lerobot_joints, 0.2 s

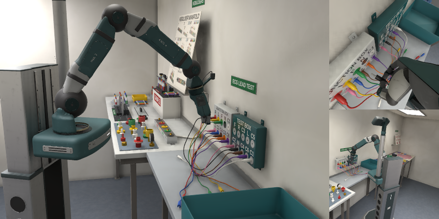R joints -31 24 105 38 103, 513 311 217, -3 67 -74, 37 -68 -63, 1, tips 18 35 106, 19 56 108, 7 45 64. Torso joints 673. Base. Camera 652 -1091 575, -21 95 -22, 98 22 0
{"j1.pos": -31.4, "j2.pos": 23.7, "j3.pos": 104.8, "j4.pos": 37.8, "j5.pos": 103.4, "grip.pos": 1, "thumb_x.pos": 17.7, "thumb_y.pos": 34.6, "thumb_z.pos": 106.1, "index_x.pos": 19.2, "index_y.pos": 55.8, "index_z.pos": 108.2, "middle_x.pos": 6.6, "middle_y.pos": 44.8, "middle_z.pos": 63.9, "t1.pos": 672.9, "forward.pos": 0.0, "left.pos": 0.0, "turn_left.pos": 0.0}

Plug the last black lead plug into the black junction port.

{"j1.pos": -30.0, "j2.pos": 28.1, "j3.pos": 102.8, "j4.pos": 35.8, "j5.pos": 104.7, "grip.pos": 0, "thumb_x.pos": 18.7, "thumb_y.pos": 41.6, "thumb_z.pos": 103.1, "index_x.pos": 20.2, "index_y.pos": 49.8, "index_z.pos": 104.1, "middle_x.pos": 6.6, "middle_y.pos": 44.8, "middle_z.pos": 63.6, "t1.pos": 672.9, "forward.pos": 0.0, "left.pos": 0.0, "turn_left.pos": 0.0}
